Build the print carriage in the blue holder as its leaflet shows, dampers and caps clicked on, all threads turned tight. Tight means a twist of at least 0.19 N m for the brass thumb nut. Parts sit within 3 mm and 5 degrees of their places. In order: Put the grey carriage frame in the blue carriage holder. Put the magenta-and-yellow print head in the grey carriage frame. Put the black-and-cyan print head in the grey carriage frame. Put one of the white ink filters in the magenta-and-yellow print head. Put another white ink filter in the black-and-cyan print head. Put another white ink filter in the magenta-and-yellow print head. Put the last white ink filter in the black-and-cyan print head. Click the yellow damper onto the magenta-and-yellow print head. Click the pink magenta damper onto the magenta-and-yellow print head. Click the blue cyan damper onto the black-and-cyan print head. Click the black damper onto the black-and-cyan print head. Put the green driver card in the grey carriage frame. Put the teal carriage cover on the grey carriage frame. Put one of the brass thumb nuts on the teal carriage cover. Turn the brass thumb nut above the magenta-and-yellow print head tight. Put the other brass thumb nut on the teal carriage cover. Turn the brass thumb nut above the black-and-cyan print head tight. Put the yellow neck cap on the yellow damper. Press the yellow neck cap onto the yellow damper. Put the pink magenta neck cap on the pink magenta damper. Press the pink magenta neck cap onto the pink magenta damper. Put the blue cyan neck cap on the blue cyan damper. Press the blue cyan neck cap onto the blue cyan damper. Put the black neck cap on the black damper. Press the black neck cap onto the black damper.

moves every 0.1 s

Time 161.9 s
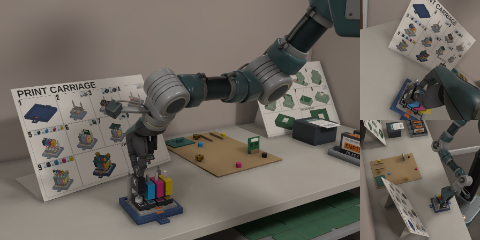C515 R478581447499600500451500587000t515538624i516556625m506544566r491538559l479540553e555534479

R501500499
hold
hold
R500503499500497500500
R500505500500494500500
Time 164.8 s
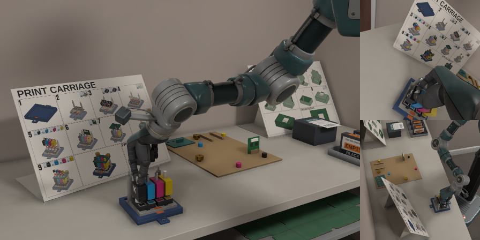C515 R478586447494600495446501584000t515537624i516555625m506544566r491538559l479540553e560535481

R503513500500500499500
R504514500500500500500
R505516501500499501500
R505518501
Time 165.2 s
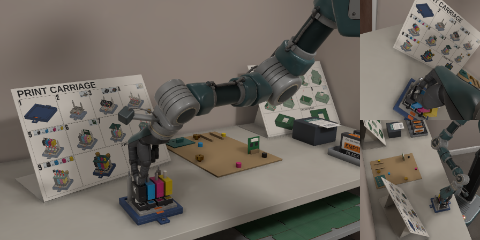C515 R478586447491599494445500584000t515537624i516555625m506544566r491538559l479540553e561535481

R504519501499500500500
R504520501
hold
R504520501500500498500
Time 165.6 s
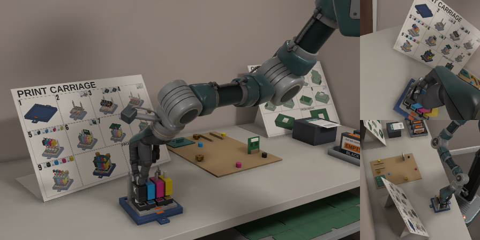C515 R478586447490599493445500584000t515537624i516555625m506544566r491538559l479540553e562535482

hold
R503516500502500496500
R501512498504500493500e491499495
R500506497506500492500t500505499i500496499
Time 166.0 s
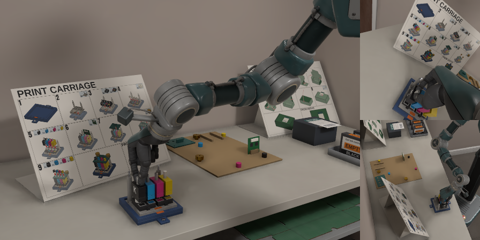C515 R478586447494600496445500584000t515537624i516555625m506544566r491538559l479540553e560535481

R500501497505500493500
R500498497503500496500
R501496498
R502496499
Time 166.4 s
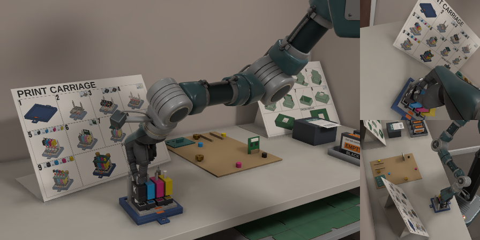C515 R478585447499600500445500584000t515537624i516556626m506544566r491538559l479540553e557534480

R502497499
hold
hold
R500500498
R500502499501500499500
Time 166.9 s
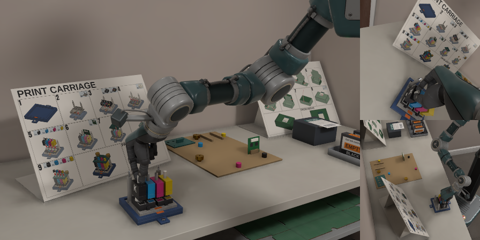C515 R478585447499600500445500584000t515537625i516556626m506544566r491538559l479540553e557534480

R500502499
R500502499
hold
hold
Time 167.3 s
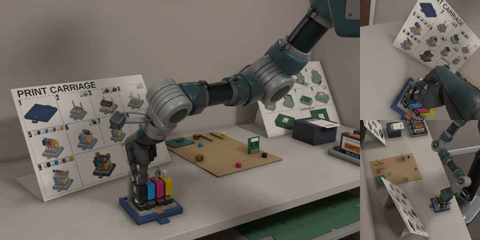C515 R478586447500600501445500584000t515537624i516556626m506544566r491538559l479540553e556534479

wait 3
R501501498
hold
hold
Rt501504499i501496499
Rt500501500i500499500
Rt500499500i500501500
Rt500498500i500501500
Rt500498500i500502500
Rt500497500i499503500
Rt500495500i499506500m500500501r500500501l500500501
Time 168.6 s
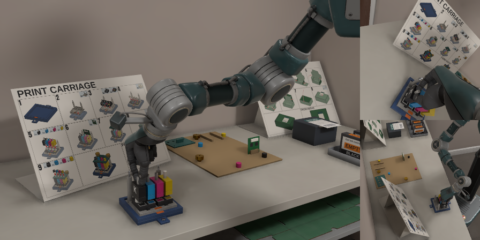C515 R478586447500600501445500584001t515535625i516558626m506544566r491538559l479540553e556534479

Ri499507500m500500502r500500502l500499502
Rt500496500i499507500m500501504r500501505l500499505
Rt500497500m500501504r500501504
Rt500497500i499503500m500500502l500500503
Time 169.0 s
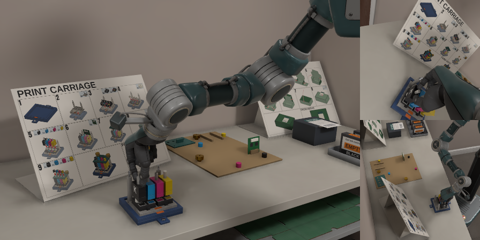C515 R478586447500600501445500584008t515531624i515564625m507545570r491539563l479539557e556534479

R501498499t500498500m500500502r500501501l500500502
R501495499t500501500i500501500m500500502r500501501
R500492499i500499500r500501501l500500502
R500490499i500498500r500500502
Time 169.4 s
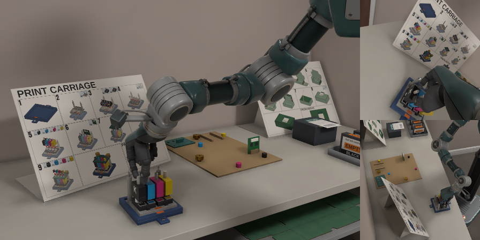C515 R478584447500600501445500584010t515530624i515565625m507545572r491540564l479539559e556534479

R500491499t500501500i500497500m500499501r499500502
R500493499i500498500r499501501
hold
Rm500500501
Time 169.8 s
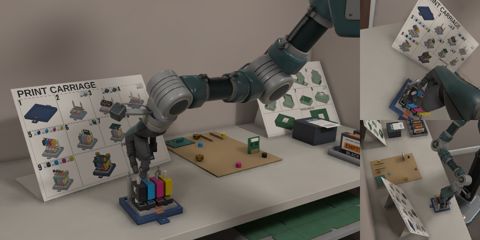C515 R478581447500600501445500584007t515531624i515562625m507544573r490540566l478539560e556533480

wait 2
Rt500499500i500502500m499500501
Rt500490502i500513502m499501512
Rt500475502i502527502m498510532
Rt500464500i505535500m498539547
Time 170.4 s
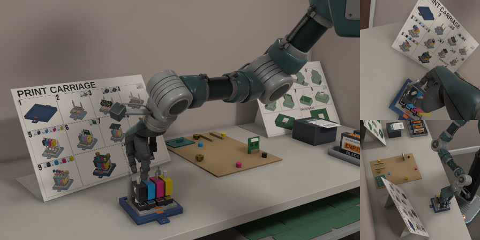C515 R478581447500600501445500584024t515521626i515576628m506544589r490540566l478539560e556533480

Rt500467497i505529497m500558537
Ri507517496m502548517
Rm502529502
hold
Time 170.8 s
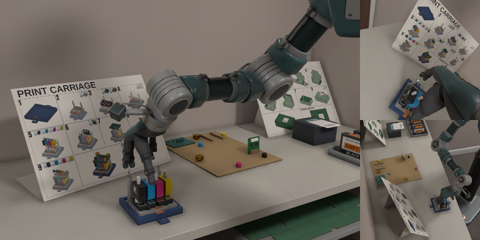C515 R478581447500600501445500584096t515489623i523602625m506602625r490540566l478539560e556533480

hold
R502494500t500505501i500497500m500492500
R506490504t500511501i500492500m500488500
R514489515t500515501i500492499m500488500e511495518
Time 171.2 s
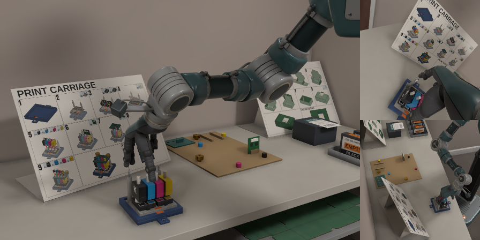C515 R479579448500600501445500583089t515493624i523597627m506599625r490540566l478539560e557533481

R523492526500501500500t500513500m500488500e521494527
R530494535t500512500i500494499m500488500e531492533
R535497539499500500500t500513500i500489500m500488500e539490535
R537500541t500513500i500488500m500488500e543487535
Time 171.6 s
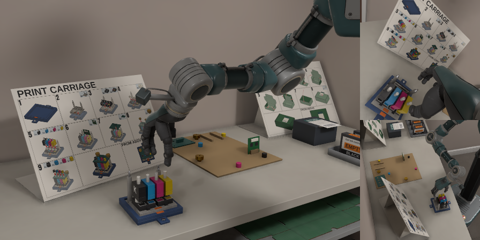C515 R491577462500600500446500584061t515510624i523587625m506584625r490540566l478539560e569530494

R537502542t500511500i500488500m500488500e544484533
R537502542500501499500t500509500i500488500m500488500e545480531
R537502542t500509500i500488500m500488500e545476529
R537502541499500499500t500509500i500489500m500495500e545472527
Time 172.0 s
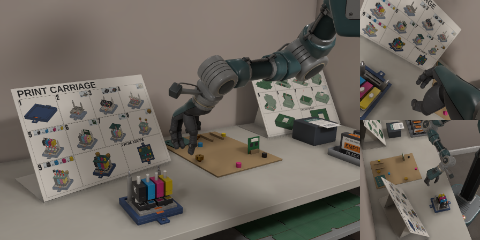C515 R507578480500600499446501584032t515523625i523571626m506569626r490540566l478539560e589522507

R537503541t500503500i500495500m500495500e544468524
R537502542t500504500i500497500e542464521
R537503542500501500500t500503499i500498499m500497499l501500499e540462518
R537503542t500502500i500499500m500499500l501500500
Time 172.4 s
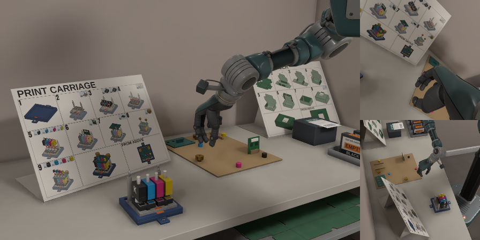C515 R523579498501600498446502584021t515528624i523565625m506564625r490540566l479539560e607507515

R536502542
R536502542500500499500
R537502542499500499500
R537502542
